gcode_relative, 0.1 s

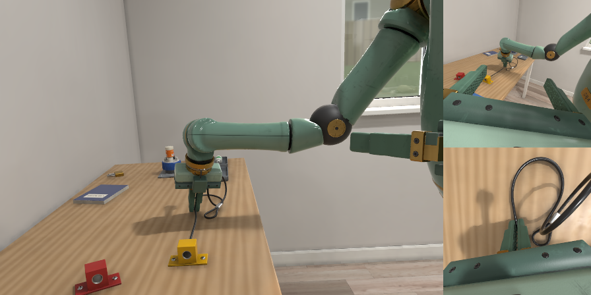R 534 -400 872, 14 -33 -93, -99 -8 -12, 4. L 314 75 1106, 27 -96 -8, -96 -26 -12, 110. Camera 560 398 1183, -13 -97 -20, -99 14 -6

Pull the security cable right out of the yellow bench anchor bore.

T1 G91 G1 X-2.6 Y-17.3 Z-0.3 A0.0 B0.0 C0.0 S0.0
